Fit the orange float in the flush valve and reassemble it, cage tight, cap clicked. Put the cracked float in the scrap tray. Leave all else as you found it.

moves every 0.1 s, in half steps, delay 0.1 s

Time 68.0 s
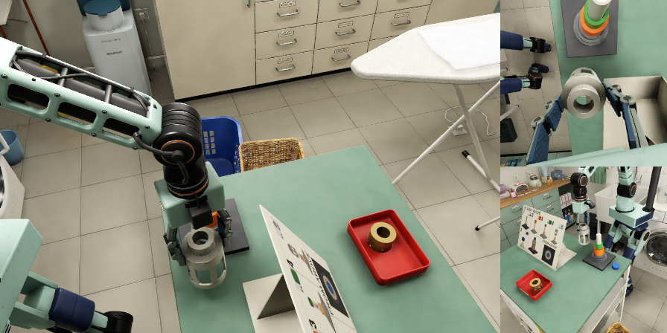C547 R474658348501600500588499548075e396547338

R500418518499466502500
R499420523500466500500
R498422527500464500500
R496428536502464501500
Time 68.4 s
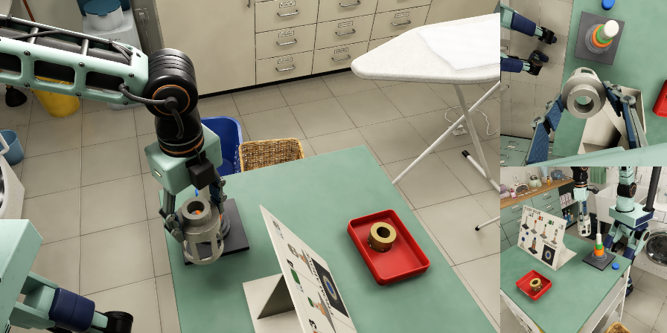C547 R474640352500600500571500570075e390545337

R498434548502464501500
R497442558500464500500
R497458566500464500500
R495474570500466500500
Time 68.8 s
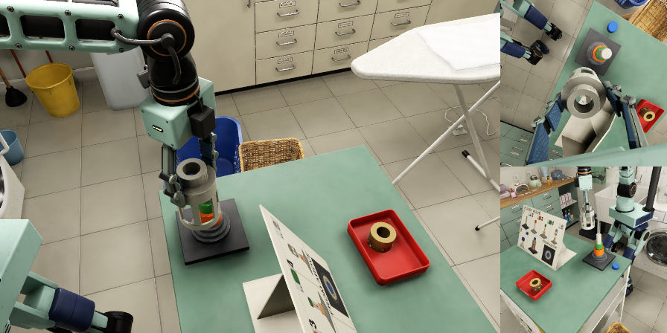C547 R474626362500600500550500587075e389545338

R498492564500466500500
R497504558500464500500
R497510550502464501500
R497514540503466500500
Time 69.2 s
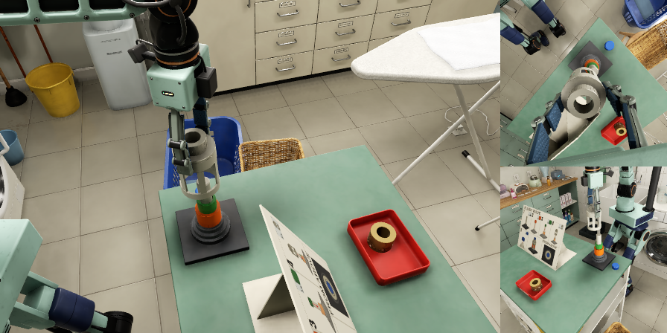C547 R473623376500600499525501597075e392546342

R498516530501472498500
R499516520500478500500
R501514511500488500500
R502510504
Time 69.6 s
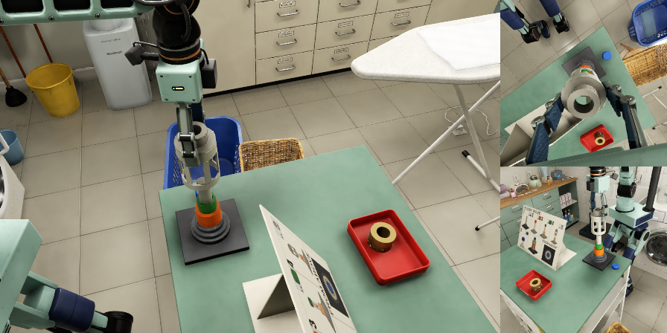C547 R473626384500600500502500600075e395548343

R498504499
R498500499
hold
hold
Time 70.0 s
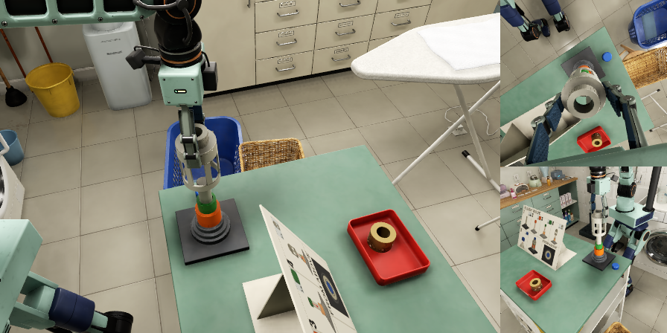C547 R473627384500600500502500600075e395548343

R500514500
R500532500
R500552500e503502508
R500566500
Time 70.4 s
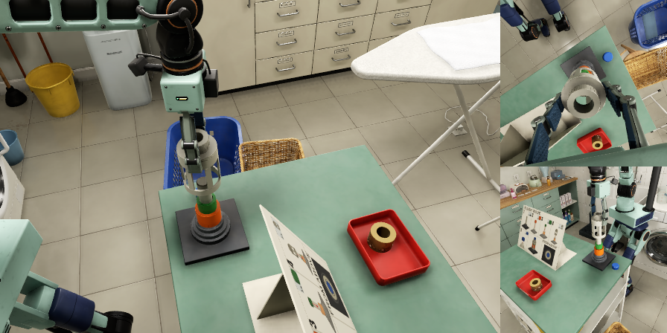C547 R473634383500600500502500600075e395548344

R500572500
R500572500
R500560500
R500548500
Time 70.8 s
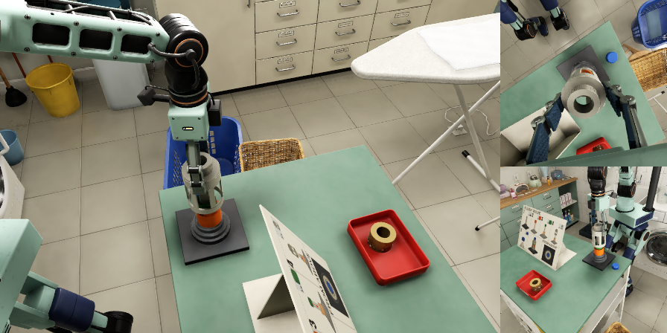C547 R473649384500600500502500600075e399550346

R500538500
R500530500
R500526500
R500526500
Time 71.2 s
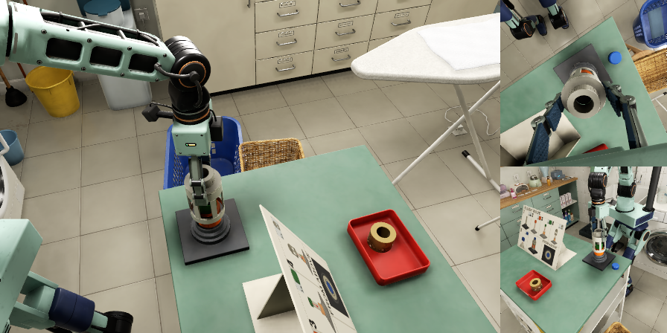C547 R473657384500600500502500600075e401551346

R500532500
R500536500
R500530500
R500520500
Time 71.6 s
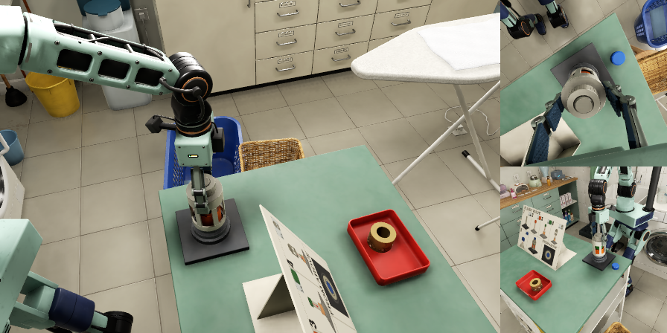C547 R473663384500600500501500600075e403552347

R500510500
hold
hold
R500502500500522500500
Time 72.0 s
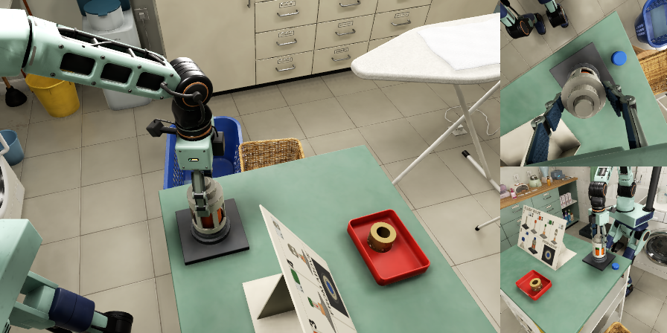C547 R473665384500600500501500600075e404553347

R500502500500546500500
R500502500500568500500
R500502500500584500500
R502502501500596500500e490500521
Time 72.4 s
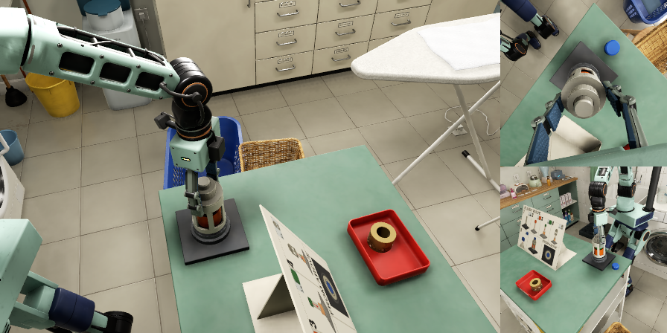C547 R473665384500600500540500592075e403552349

R502502501502602501500
R502502501502604501500
R502502501502604501500
R502502501502604501500
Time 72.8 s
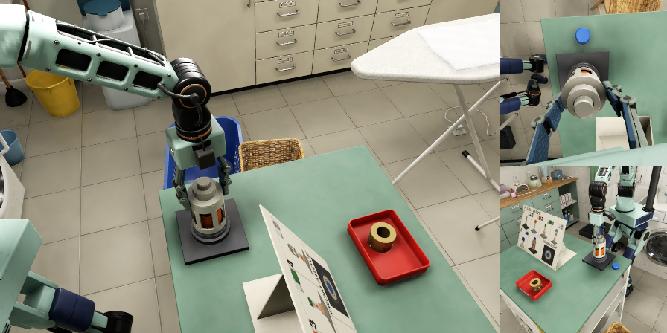C547 R473665383500600500592500539075e401552352

R502502501502606501500e490502523
R502502501500604503500
R502502501500606503500
R502502501500604503500
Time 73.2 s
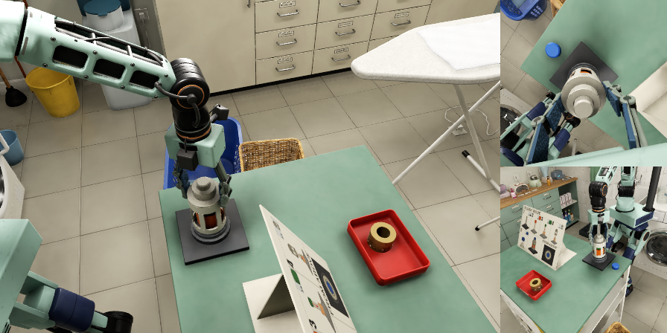C547 R473665383501600500588499452075e399553358

R502502501500606503500
R502502501500604503500
R502502501502606504500
R500502503502604504500e494508526
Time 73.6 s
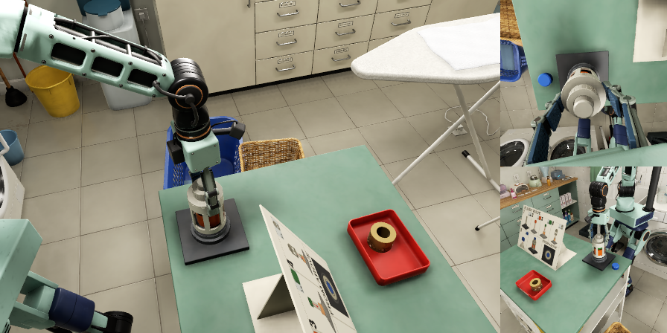C547 R473665383501600499527499404075e397554362

R500502503503606503500
R500502503502604501500
R500502503503606503500
R500502503503606503500
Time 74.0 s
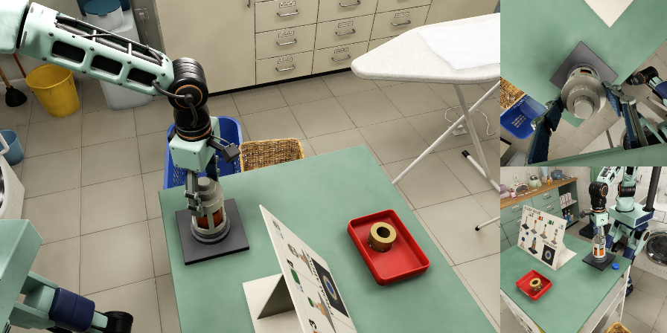C547 R473665383500600499450499414075e395555367

R500502503502604501500e491512529
R500502503502606501500
R500502503502606501500
R500502503500604503500
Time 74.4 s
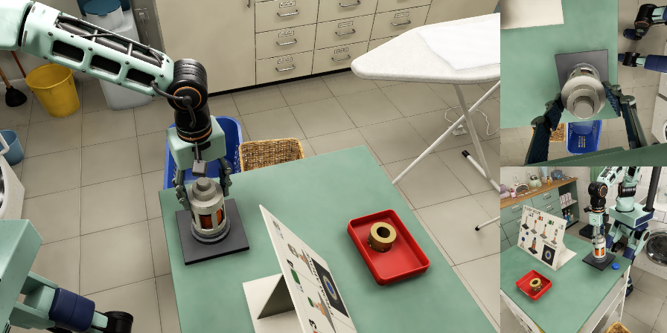C547 R473665383500600500406500466075e394557372

R500502503500604503500
R500502503500596503500e493518536
R500502503500586503500
R500500503500566503500
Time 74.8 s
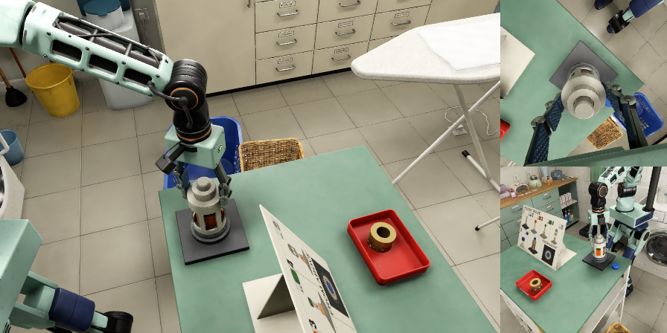C547 R473665383501600500411501546075e391560380

R500502503500548503525
R500502503500524503500
R500500500500508503500
hold
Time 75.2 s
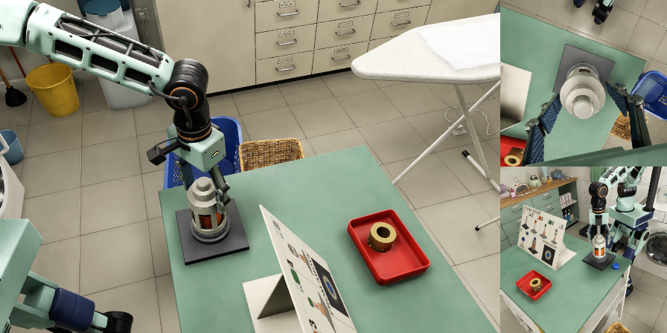C547 R473665384500600500424500565100e391562382

R500500500500496500500
R500502500500478500500
R500500500500456500500
R501498498500434500500
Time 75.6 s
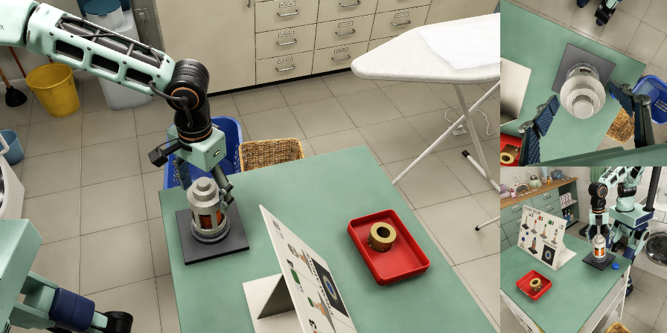C547 R473665384500600500417500556100e391562382

R498500499500416500500
R498500499501404498500
R500500500501398498500
R500498500500396500500e508490475
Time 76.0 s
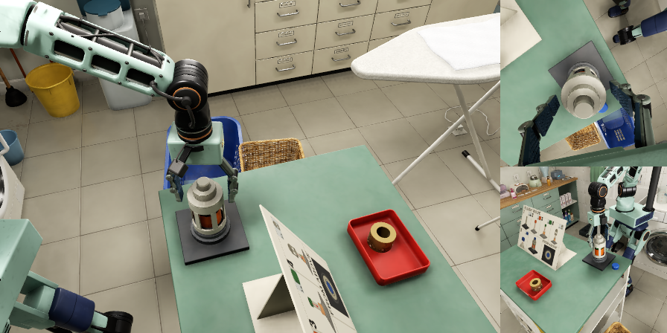C547 R473665383500600500400500494100e393558376

R500498500500396500500
R500500500501394498500
R501500498501396498500
R500500500500396500500
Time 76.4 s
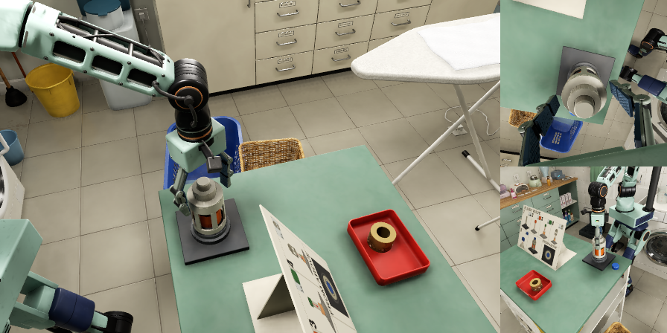C547 R473665384500600500435500424100e395556370

R500500500501396498500
R500498500501396498500
R498498499500394500500e507496482
R500500500500394500500
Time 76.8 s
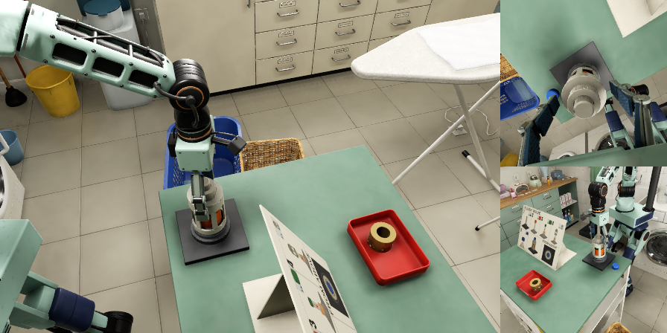C547 R473665384500600500518500402100e397554363

R500500500501396498500
R501500498501398498500
R500500500500396500500
R502500501500396500500
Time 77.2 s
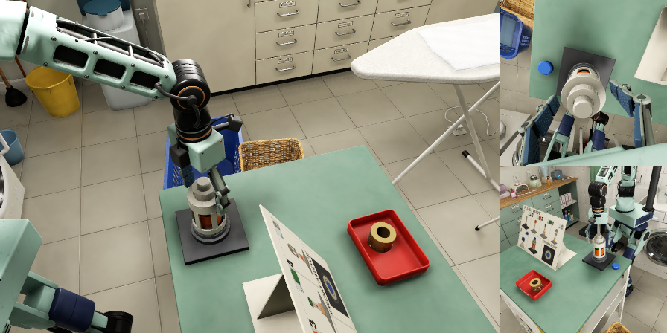C547 R473665384500600500583500444100e399553358

R500500500501396498500
R500500500501404498500
R500498500500416500500
R500500500500434500500e501498496
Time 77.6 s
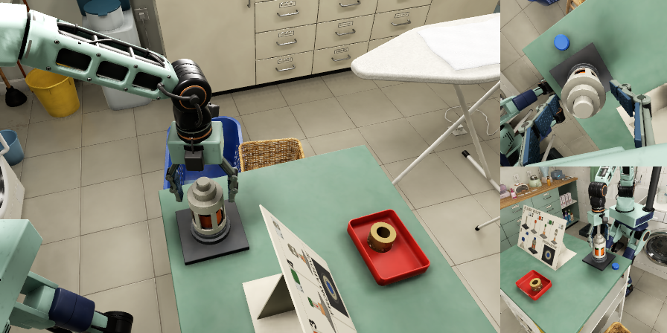C547 R473665384500600500600500505100e401553355

R500500500500452500500
R500500500500474500500
R501500498
hold
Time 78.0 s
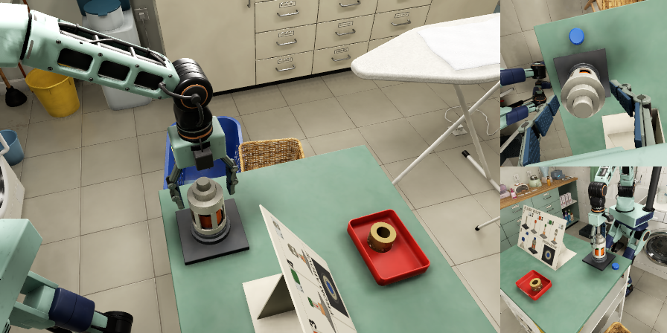C547 R473665384500600500594500535100e401553354

R499500502500500500462
hold
hold
hold
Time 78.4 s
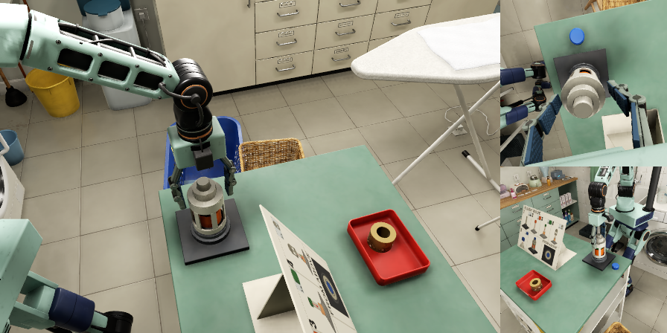C547 R473665384500600500594500535087e401553354

hold
hold
hold
hold
R500500500501522498500
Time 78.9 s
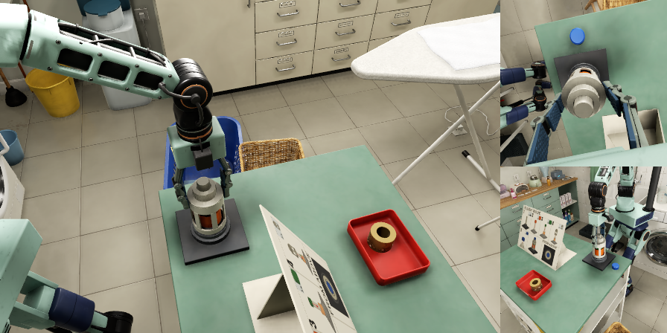C547 R473665384499600500594501535076e401553354

R500500500500546500500
R500502500500568500500
R500502500500580500500
R500502500500592500500
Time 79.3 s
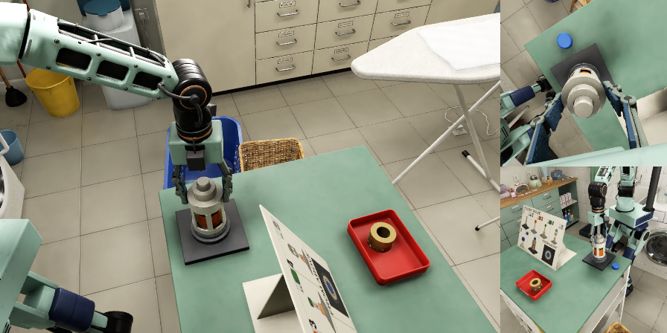C547 R473665384500600500599500488076e400553356

R500502500499598502500
R500502500499600502500
R500502500499604502500e489506525
R500502500499602502500
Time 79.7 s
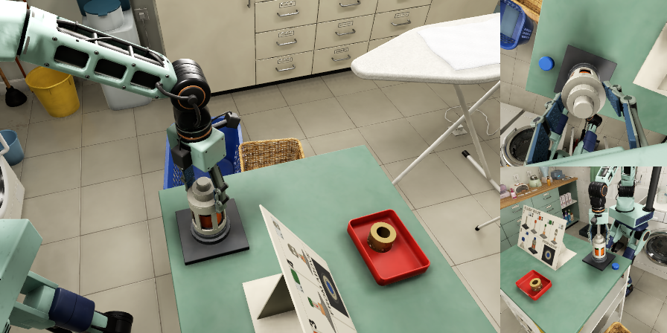C547 R473665383500600500564500423076e398553360

R500502500499602502500
R499502502500602500500
R499502502500602500500
R499502502500602503500e492508528
